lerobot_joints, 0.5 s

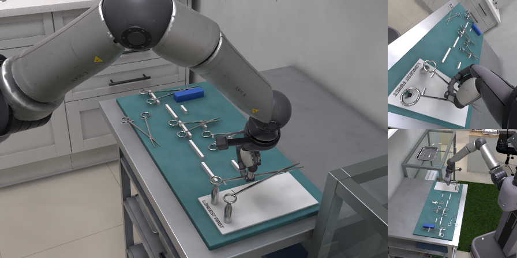R joints 166 46 -38 98 0 -42 -98, 359 -428 76, -15 -18 -97, 70 68 -23, 0, tips 14 33 89, 16 43 91, 5 37 53, -9 36 47. Torso joints 761. Base. Camera -294 -738 664, 69 47 -55, 58 -82 3
{"j1.pos": 165.5, "j2.pos": 46.4, "j3.pos": -37.6, "j4.pos": 98.1, "j5.pos": 0.4, "j6.pos": -41.6, "j7.pos": -97.6, "grip.pos": 0, "thumb_x.pos": 14.4, "thumb_y.pos": 33.4, "thumb_z.pos": 89.5, "index_x.pos": 16.2, "index_y.pos": 43.1, "index_z.pos": 91.2, "middle_x.pos": 5.2, "middle_y.pos": 37.4, "middle_z.pos": 53.3, "ring_x.pos": -8.7, "ring_y.pos": 36.3, "ring_z.pos": 46.9, "t1.pos": 760.8, "forward.pos": 0.0, "left.pos": 0.0, "turn_left.pos": 0.0}

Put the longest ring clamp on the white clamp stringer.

{"j1.pos": 160.2, "j2.pos": 47.7, "j3.pos": -36.9, "j4.pos": 98.8, "j5.pos": 5.4, "j6.pos": -35.6, "j7.pos": -103.0, "grip.pos": 0, "thumb_x.pos": 16.9, "thumb_y.pos": 46.8, "thumb_z.pos": 81.2, "index_x.pos": 19.1, "index_y.pos": 29.6, "index_z.pos": 80.7, "middle_x.pos": 5.2, "middle_y.pos": 37.5, "middle_z.pos": 53.2, "ring_x.pos": -8.7, "ring_y.pos": 36.4, "ring_z.pos": 47.0, "t1.pos": 760.2, "forward.pos": -0.1, "left.pos": 0.1, "turn_left.pos": 0.0}
